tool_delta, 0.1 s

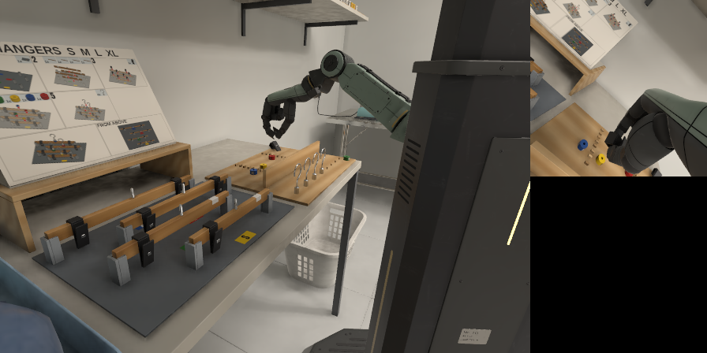R 31 190 896, -19 96 21, -86 -26 44, 5, tips 20 40 148, 22 73 150, 8 54 76, -13 51 67. Base. Camera 346, 1 36 93, 100 -2 0

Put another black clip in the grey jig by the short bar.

R537499495494504514495t502512497i502489497m500500501r500500500 B500500500
